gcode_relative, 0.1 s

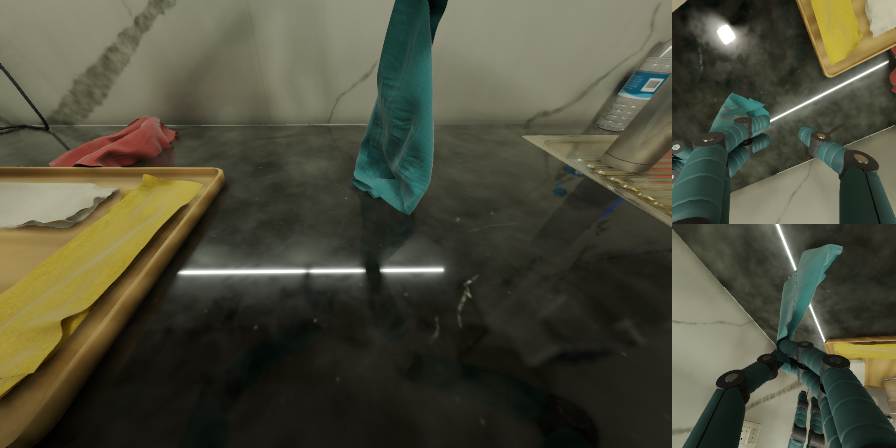R 488 -94 1102, 49 39 -78, -85 42 -32, 0, tips 0 -5 146, 12 4 146, -12 6 148. L 511 50 1117, 0 -1 -100, 51 86 0, 31, tips 0 25 145, 12 -23 147, -12 -23 146. Base. Head 0 42. Camera 192 0 1052, 74 0 -67, 0 -100 0

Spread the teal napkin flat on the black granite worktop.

T1 G91 G1 X0.0 Y0.0 Z0.0 A0.0 B0.0 C0.0 S0.2
T2 G91 G1 X0.0 Y0.0 Z0.0 A0.0 B0.0 C0.0 S30.6
